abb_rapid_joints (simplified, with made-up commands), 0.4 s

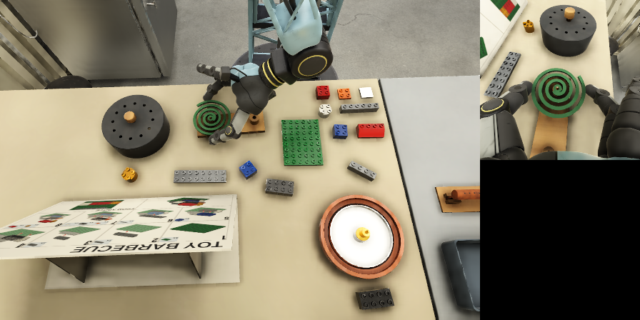R joints 28 53 28 139 68 -72 87, 498 -211 47, 17 -73 -66, -97 -25 2, 99, tips 0 -64 176, 30 125 157, 0 59 178, -30 125 157. Torso joints 509. Camera 871 -89 666, -38 -7 -92, -9 100 -4
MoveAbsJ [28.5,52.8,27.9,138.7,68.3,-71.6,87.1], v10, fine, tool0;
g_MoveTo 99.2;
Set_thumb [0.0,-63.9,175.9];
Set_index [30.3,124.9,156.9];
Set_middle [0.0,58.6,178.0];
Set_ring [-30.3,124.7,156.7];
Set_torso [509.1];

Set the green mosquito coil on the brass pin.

g_MoveTo 82.4;
Set_thumb [0.0,-57.9,175.9];
Set_index [30.3,115.9,164.3];
Set_middle [0.0,49.8,177.9];
Set_ring [-30.3,116.0,163.8];
